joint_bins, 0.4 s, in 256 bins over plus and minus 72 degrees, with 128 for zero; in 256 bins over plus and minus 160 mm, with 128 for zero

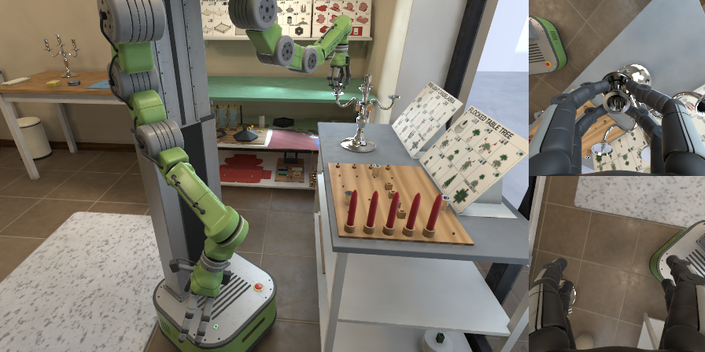R joints 8 -25 49 51 127 102 6, 341 -328 712, -20 -34 -92, -75 66 -8, 126, tips 18 -74 147, 18 74 147, -18 74 147, -18 -74 147. L joints 89 41 19 56 70 -156 -121, 98 763 1014, 5 0 -100, 16 99 0, 20, tips 19 19 146, 18 -18 146, -18 -18 146, -18 18 146. Torso joints 761. Base. Camera 811 -601 1379, -57 66 -49, 76 65 -1

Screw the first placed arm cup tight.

128 128 128 128 128 128 128 255 128 128 128 128 128 128 128 128 128 128 128 128 128 121 147 112 119 138 201 50 128 126 128 128 129 128 128 129 128 128 127 128 128 128 128 128
